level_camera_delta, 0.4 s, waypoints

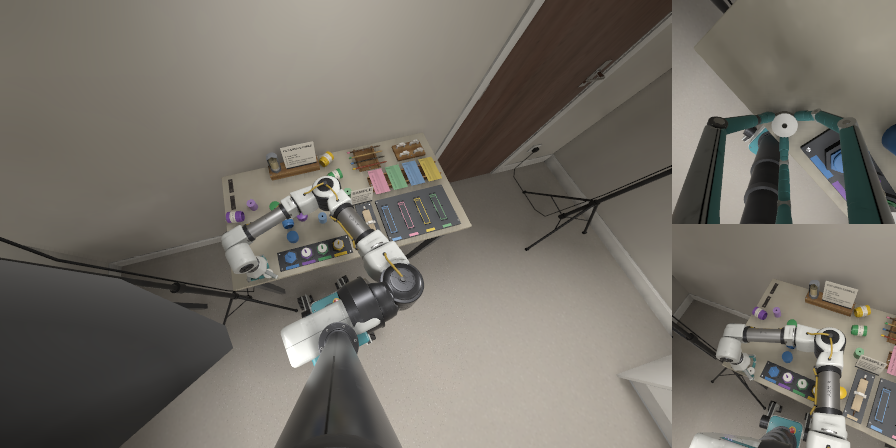R -303 1003 152, 0 100 0, 80 0 61, 35, tips 0 -22 200, 21 12 200, -22 13 200. Camera 1016, 0 93 36, 100 0 0

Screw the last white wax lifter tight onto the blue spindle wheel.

R500495500500494500483t500512495i484491495m516491495
